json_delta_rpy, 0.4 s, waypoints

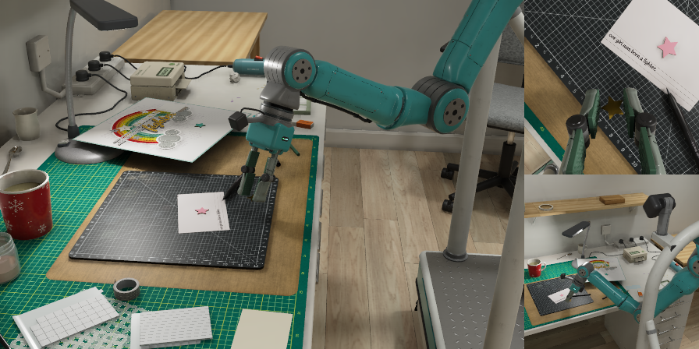R 844 422 795, 25 34 -91, 81 -59 0, 25. Camera 712 1448 1344, 10 -89 -45, -99 -11 0

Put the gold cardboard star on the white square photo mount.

{"arm": {"position": {"x": 72.8, "y": -116.7, "z": 33.0}, "rotation": {"roll": 0.0, "pitch": -0.1, "yaw": -11.8}, "grip": 0.25}}
